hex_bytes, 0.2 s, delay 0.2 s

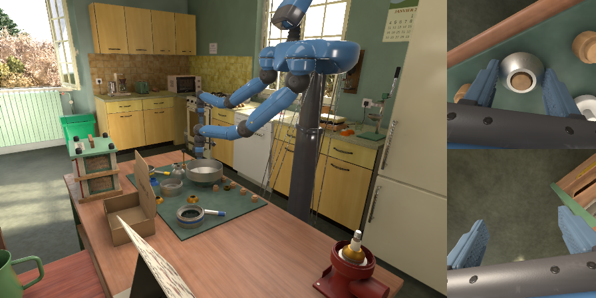R -176 509 2070, 0 100 0, 15 0 -99, 94. L -138 644 1518, 0 100 0, 0 0 -100, 59. Base. Camera 1453, 1 34 94, 100 -2 0

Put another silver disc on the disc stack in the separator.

80080080080080080000081685267E7FF8027F2774800800800
